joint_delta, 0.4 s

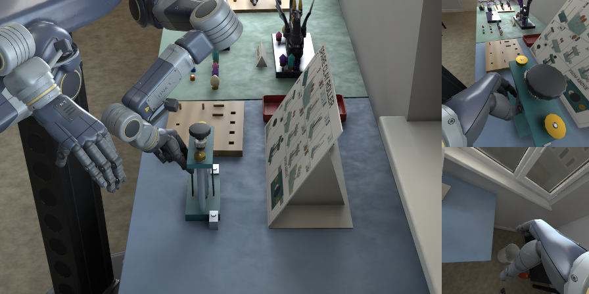R joints 93 93 -40 90 95 -103 1, 362 -471 386, 0 0 -100, 100 0 0, 96, tips 15 -12 123, 21 106 124, 4 106 125, -13 107 122, -28 104 102. L joints -34 99 -119 81 107 -105 -120, 309 -52 104, 57 14 -81, 44 -89 15, 7, tips 15 -31 124, 16 -63 125, 7 -44 66, -10 -41 59, -21 -40 54. Torso joints 544. Base. Camera 1014 -1256 1100, -38 73 -56, 90 44 -3

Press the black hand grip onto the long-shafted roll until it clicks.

L498499501499500499502493t501495499i501505499m500500500r500500500l500500500 B500500500
